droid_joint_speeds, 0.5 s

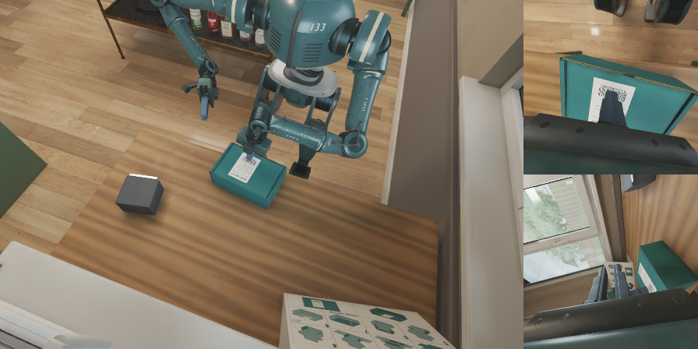R joints 44 84 -101 137 -73 -46 37, 373 -215 940, 89 44 -11, -10 -5 -99, 13. L joints 53 15 -70 100 55 -95 73, 399 -19 845, 5 -14 -99, 4 99 -14, 0. Torso joints 395. Base. Camera 926 245 1722, -47 -19 -86, -44 90 4

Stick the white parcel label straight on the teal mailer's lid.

[0.00, 0.00, 0.00, 0.00, 0.01, 0.00, -0.01, 0.51, 0.15, 0.10, 0.10, 0.21, 0.19, -0.21, 0.08, 0.62, 0.000, 0.000, 0.000, 0.000]
